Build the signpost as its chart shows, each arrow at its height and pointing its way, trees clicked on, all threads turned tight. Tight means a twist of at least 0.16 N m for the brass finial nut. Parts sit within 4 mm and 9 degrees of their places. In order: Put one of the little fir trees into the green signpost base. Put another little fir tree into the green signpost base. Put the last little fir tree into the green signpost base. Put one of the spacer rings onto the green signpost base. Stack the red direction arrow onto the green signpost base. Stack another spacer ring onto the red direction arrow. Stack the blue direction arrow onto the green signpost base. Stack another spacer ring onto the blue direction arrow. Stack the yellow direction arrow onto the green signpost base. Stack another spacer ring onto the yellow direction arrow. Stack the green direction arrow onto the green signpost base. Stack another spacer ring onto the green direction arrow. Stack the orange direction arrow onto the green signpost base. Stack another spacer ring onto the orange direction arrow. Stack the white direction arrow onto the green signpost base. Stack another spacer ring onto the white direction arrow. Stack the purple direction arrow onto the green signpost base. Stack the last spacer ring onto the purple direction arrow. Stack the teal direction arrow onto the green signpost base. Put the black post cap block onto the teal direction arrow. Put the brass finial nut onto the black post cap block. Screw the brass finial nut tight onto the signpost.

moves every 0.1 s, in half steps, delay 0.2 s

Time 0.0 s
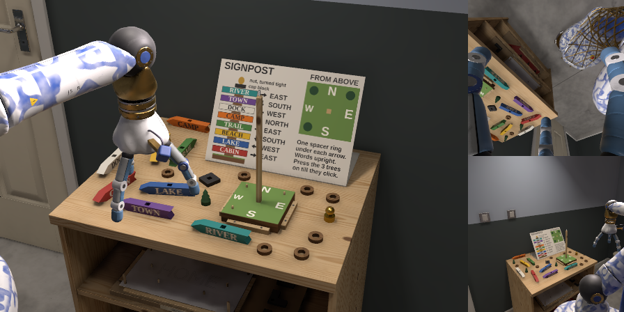C531 R461644465500600500400500497142t500418647i571541647m429541647e399594413

hold
R500494500
R500480500e500482500
R500464500e500464500
R500454500e500456500
R500452500e499456502
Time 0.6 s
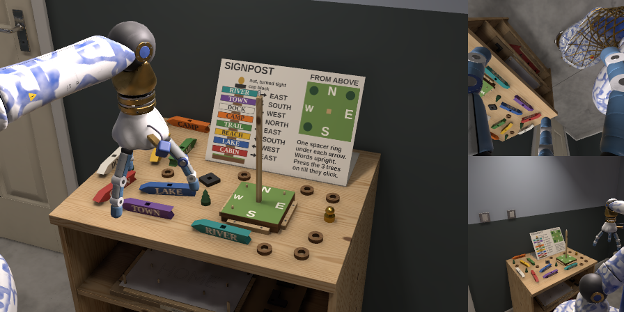C531 R461641465500600500400500497142t500418647i571541647m429541647e398592414

R500454500e499458502
R499462502e500460500
R499474502e502464497
hold
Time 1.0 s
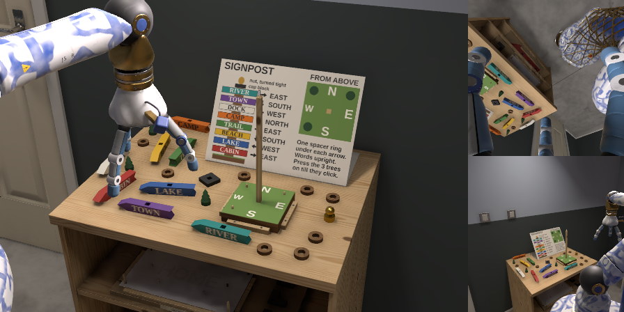C531 R461631465500600500400500497142t500418647i571541647m429541647e398583414

hold
hold
R500498500
hold
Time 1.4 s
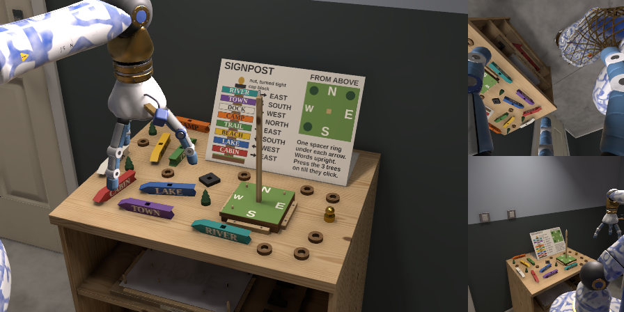C531 R461629465500600500400500497142t500418647i571541647m429541647e399578413

B501498498
B505492492
B511483483
B517473474
B523463464
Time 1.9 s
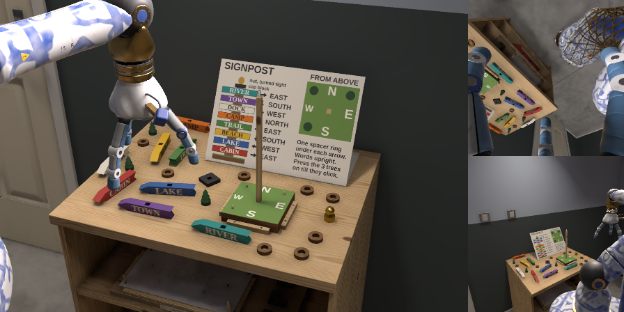C531 R462628464500600500400500499142t500418647i571541647m429541647e400578414

B527455457
B530449452
B531447449
B531446448
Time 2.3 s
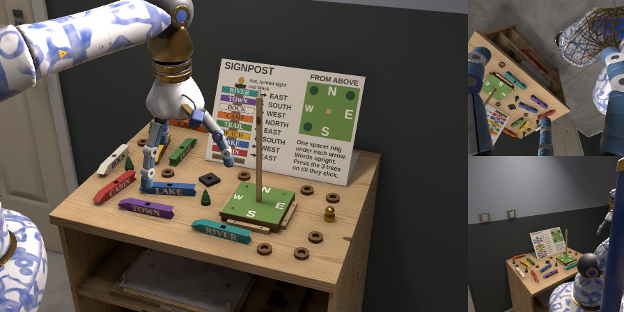C531 R479629464500600500400500509142t500418647i571541647m429541647e412578420

B531447449
B530449451
B526457458
B522463464
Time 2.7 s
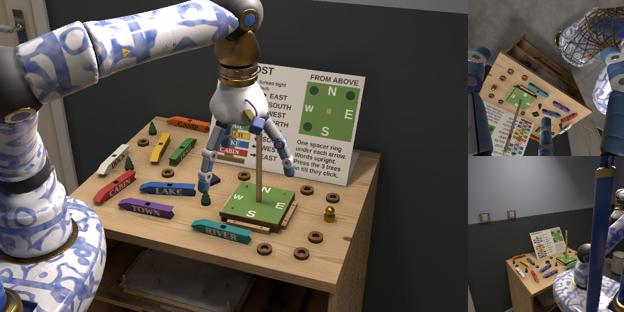C531 R505629458500600500403500525142t500418647i571541647m429541647e431578426

B517473474
B512482483
B505493493
hold
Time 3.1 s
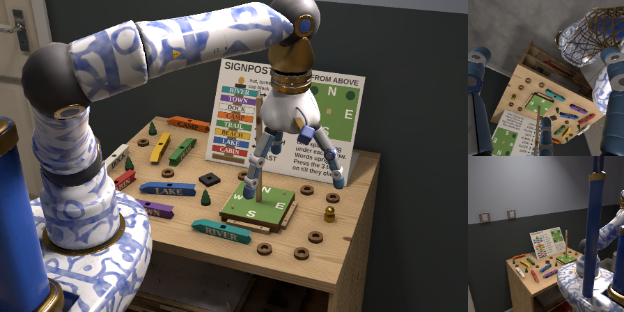C531 R522629452500600500406499535142t500418647i571541647m429541647e445578428

hold
hold
R494504515
R483510530
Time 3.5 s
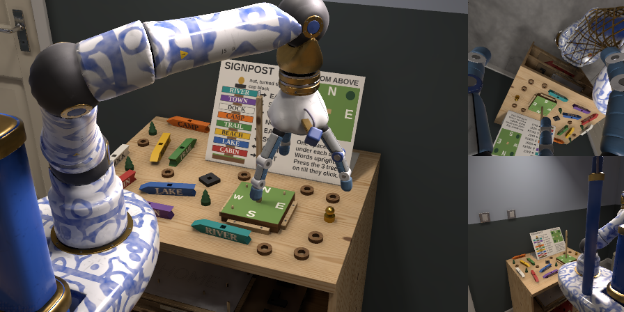C531 R524629452500600500407500536142t500418647i571541647m429541647e447578428

R470514554
R461518574500502500500t500503500i498499500m502499500
R453520584500508500500t500508500i493496500m507496500
R452520585502518501500t500512500i490494500m510494500
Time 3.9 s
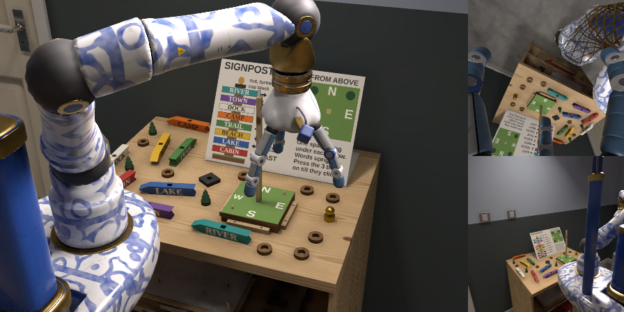C531 R520631458500600500407500536142t500418647i571541647m429541647e445577429

R453520584502528501500t500510500i491495500m509495500
R456522578503532499500t500508500i491495500m509495500
R456522578503534499500t500506500i491495500m509495500
R454522577502536501500t500505500i491495500m509495500
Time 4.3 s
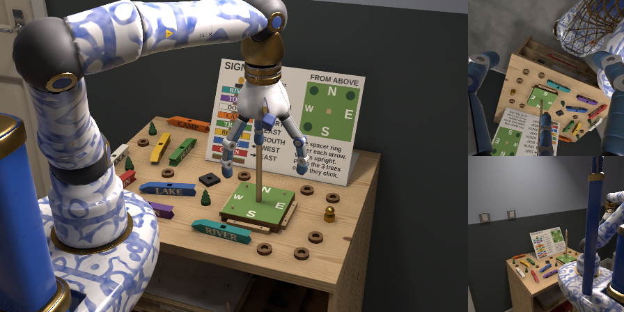C531 R510636477500600499412500548124t500430647i561535647m439535647e440571435

R457524577502536501500t500506500i491495500m509495500
R457526577502536501500t500507500i491495500m509495500
R457528577503536502500t500507500i491494500m509494500
R459530578504536500500t500508500i491494500m509494500
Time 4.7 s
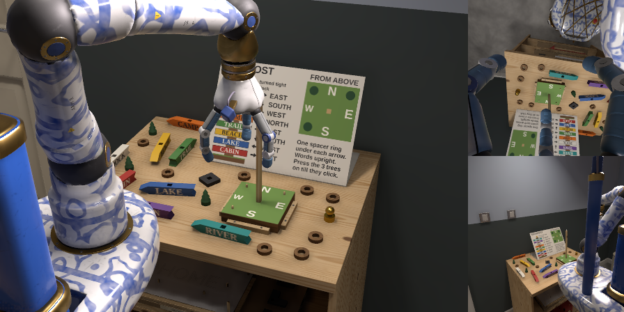C531 R500641494500600499428501569103t500437647i550529647m450529647e437564445

R460532576503536499500t500508500i490494500m510494500
R461536574502536501500t500508500i490494500m510494500
R463540573502536501500t500508500i489494500m511494500
R464542572503534499500t500510500i489494500m511494500
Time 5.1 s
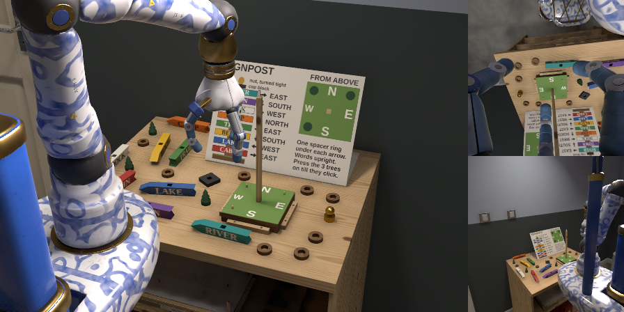C531 R491648510500600499449501586080t500447647i540522647m460522647e435559457

R464544572503536499500t500512499i495497499m505497499
R469548572502536501500t500512499i496498499m504498499
R473552572502536501500t500503499i497499499m503499499
R474552570504536500500t500507498i487493496m513493496
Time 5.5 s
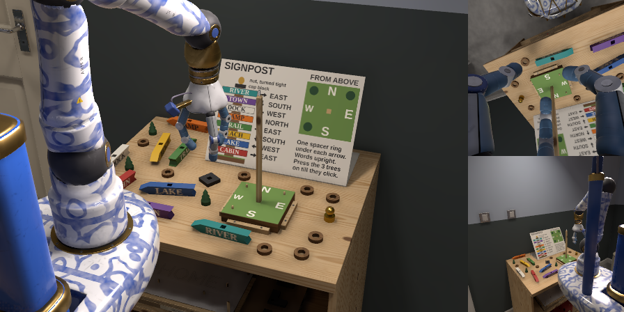C531 R483658526500600499475501597054t500459647i528516647m472516647e436555474

R480554569504536500500t500501500i499500500m501500500
R484558569503536499500t500503501i502501501m498501501
R490560570503536499500t500502501
R495560570503536499500t500502500i501500500m499500500
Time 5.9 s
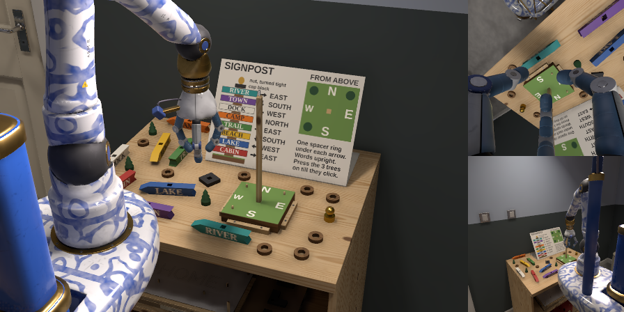C531 R478670541499600499502501600037t500467645i520512645m480512645e434556497

R499560566502536501500t500511496i486492494m514492494
R504564566503534499500t500501500i501500500m499500500
R508566567503532499500t500499501
R508570567503528499500e507558586
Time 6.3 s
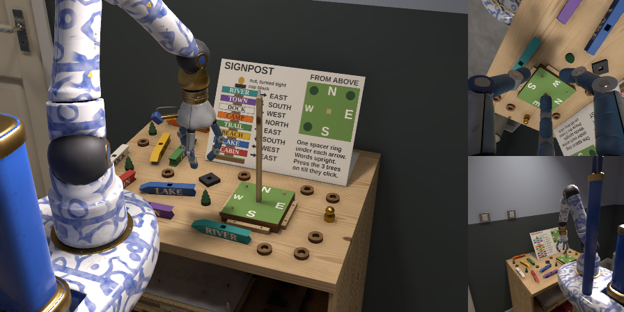C531 R476684556499600499529502596037t500471645i522513645m478513645e433563520

R510576560503518499500e513562579
R508576551e521558565
R508562530e522542542
R502542513e517526523
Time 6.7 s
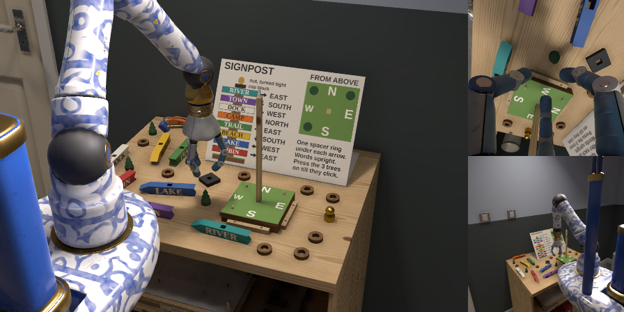C531 R477700570499600498547502588043t500470646i525514646m475514646e434576540

R500520504e509512508
Re504502500
hold
hold
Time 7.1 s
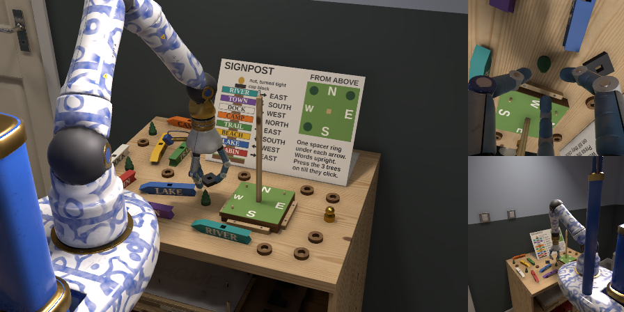C531 R478710574499600499548501588043t500470646i526514646m474514646e438582546

hold
hold
R503500499
hold
hold
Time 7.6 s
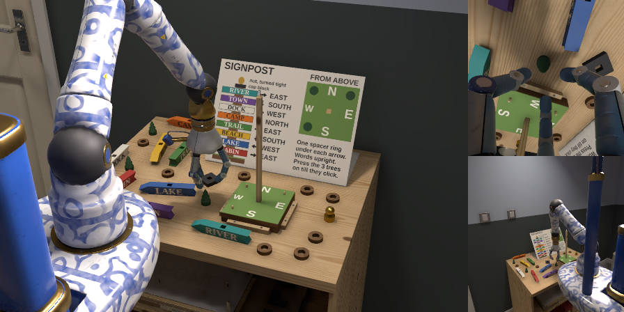C531 R478710574500600500547501588043t500470646i526514646m474514646e438582546

R500498500
hold
hold
R497514498
R496528495500502500500
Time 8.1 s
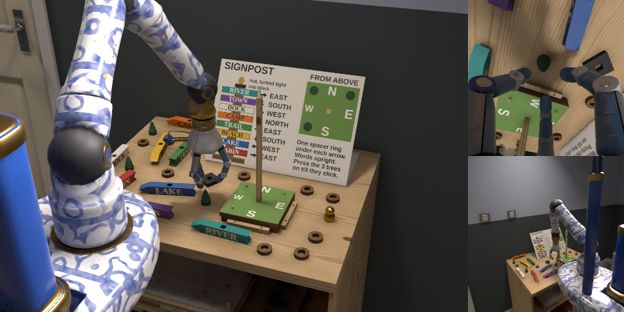C531 R479710574500600500547500588043t500470646i526514646m474514646e438582546

R496538495
R497544498502500501500
R497542498
R498534499t500502500i498499500m502499500
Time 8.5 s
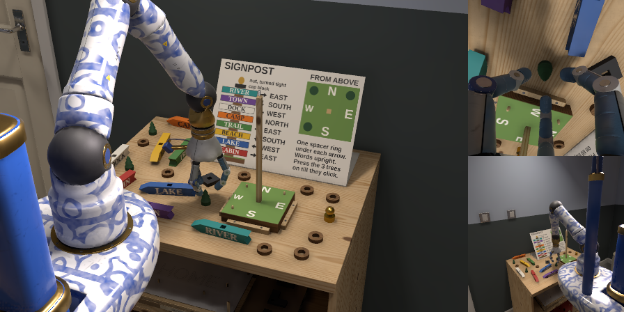C531 R478716573499600500548501588043t500470646i526514646m474514646e440585548

R500522500500500500500t500508500i493497500m507497500
R500512500t500511500i490495500m510495500
Rt500511500i490494500m510495500
Rt500511500i490494500m510494500
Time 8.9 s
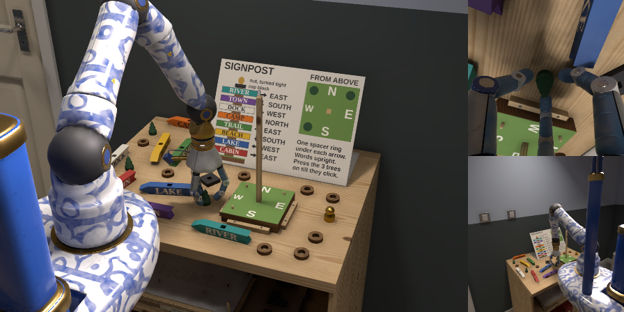C531 R477723573499600500548501588035t500475646i522513646m478513646e443589551

R500500500t500502499i497498499m503498499
Rt500505497i494497496m506496496
hold
Rt500506498i493496497m507496497
hold
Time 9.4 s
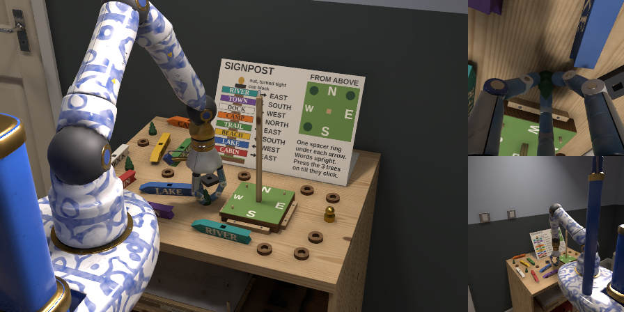C531 R477723573499600500548501588017t500484646i514508646m486508646e444590551

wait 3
R500486500
R503470499
R507450499t500506498i493496497m508495497
R511438504t500507497i492495496m509495496e475468479
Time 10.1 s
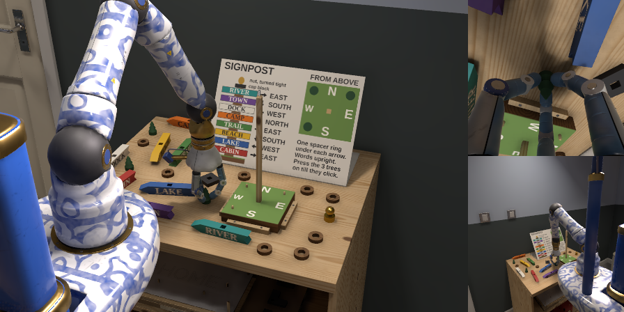C531 R477721573499600500548500588016t500484646i514508646m486508646e443589551

R527442509500496500500t500508497i491494496m510494495e486480485
R546452512499492502500t500509496i490494495m511493494
R568458518499490502500t500510496i489493494m512493494
R581462523500488500500t500510495i488493493m513492492
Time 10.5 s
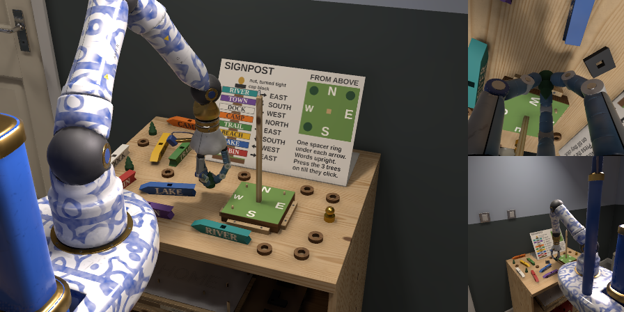C531 R482709574499600500546500589015t500484646i514508646m486508646e440583546

R577470523498488499500t500510495i486494493m514492492
R568482518498490499500t500511495i485494492m515491491
R548502513501494498500i484494491m516490490
R534520510
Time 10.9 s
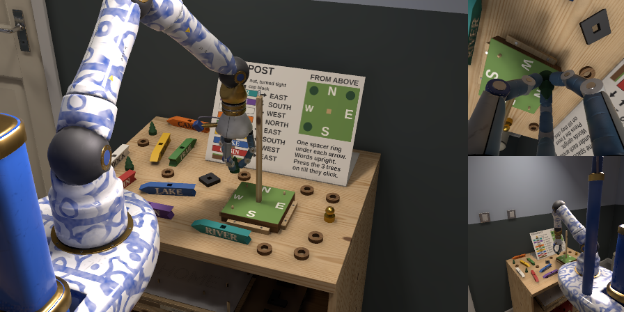C531 R498701579498600499538501592014t500486646i514506646m486508646e447584546

R518528505
R508530502
R502518501
hold
